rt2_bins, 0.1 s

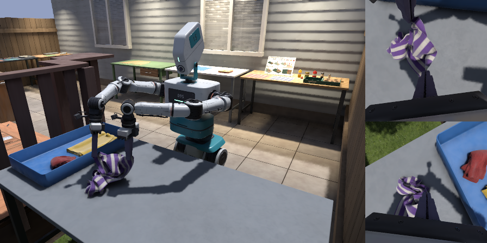R 676 -139 134, 23 7 -97, -44 -88 -17, 3. L 585 22 134, 6 -4 -100, -93 -37 -4, 2. Base. Camera 1239 898 739, -72 -59 -37, -63 78 -1

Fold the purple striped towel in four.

0 127 134 147 133 125 120 254 122 138 147 124 120 134 253 128 128 128
